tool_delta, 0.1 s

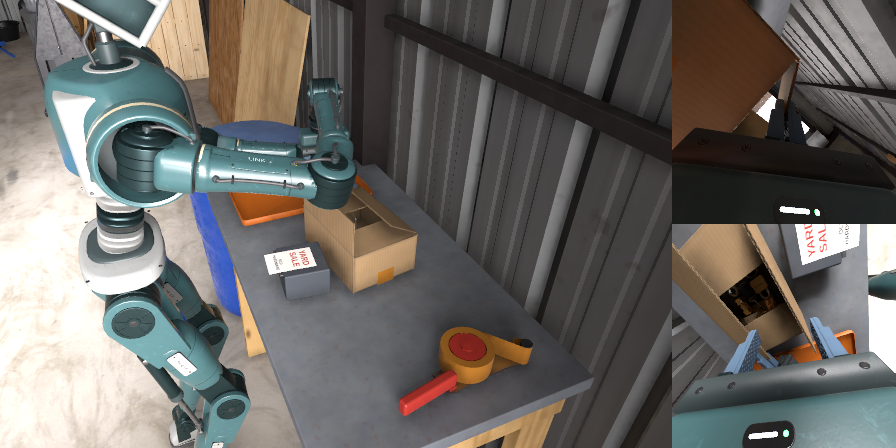R -32 592 1080, 0 100 0, -98 0 -21, 70. L 36 686 1189, 62 9 -78, 44 -86 24, 3. Base. Camera 1609, 0 56 83, 100 1 0

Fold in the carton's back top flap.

R492507512500500472500 L501500500500500501497
